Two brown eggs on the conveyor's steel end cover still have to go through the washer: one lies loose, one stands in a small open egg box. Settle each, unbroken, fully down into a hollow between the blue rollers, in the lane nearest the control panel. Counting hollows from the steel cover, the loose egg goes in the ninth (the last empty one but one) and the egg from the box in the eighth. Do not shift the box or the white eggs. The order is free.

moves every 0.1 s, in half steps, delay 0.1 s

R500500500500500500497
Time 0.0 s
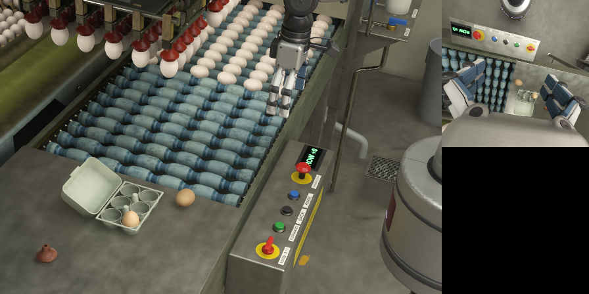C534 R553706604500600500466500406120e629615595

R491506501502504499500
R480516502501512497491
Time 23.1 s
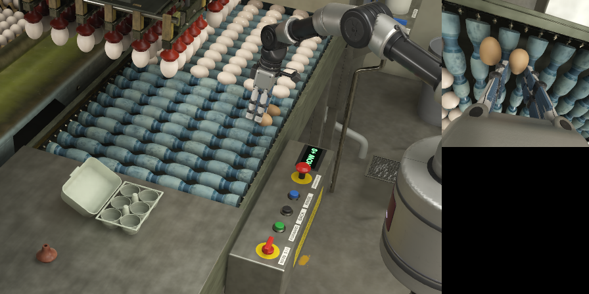C534 R549785717488599504466500406037e603682659

R500500500500500500510
hold
hold
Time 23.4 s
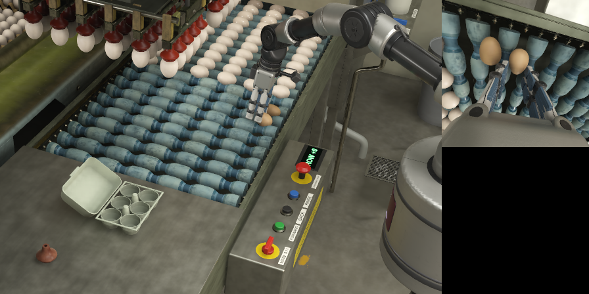C534 R549785717488599504466500406038e603682659

hold
hold
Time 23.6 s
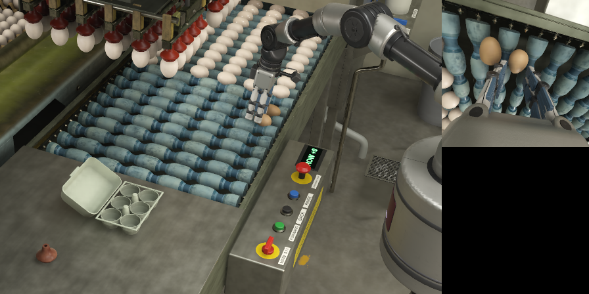C534 R549785717488599504466500406047e603682659

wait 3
R500480500
R502458499500500500509
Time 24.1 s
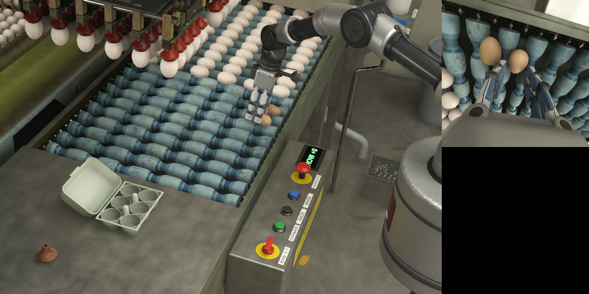C534 R549785717488599504466500406047e603682659

R508428498
R519414493500500500523
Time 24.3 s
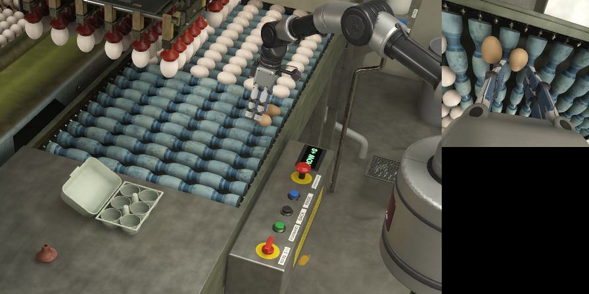C534 R549780717488599504466500406049e604677658

R527404491
R532408488499500498516
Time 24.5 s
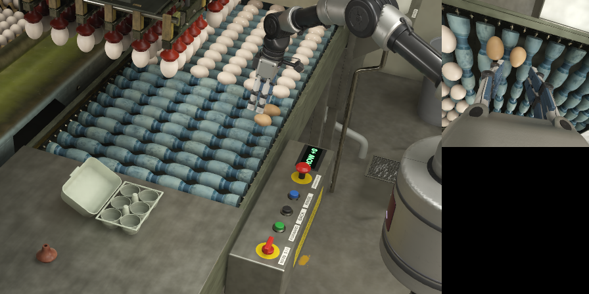C534 R551771717488599505466500406064e606668657

R528426488
R519448493
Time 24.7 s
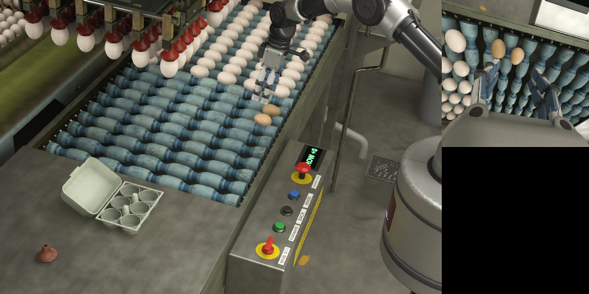C534 R554762715488599505466500406075e608661655

R510476497
hold
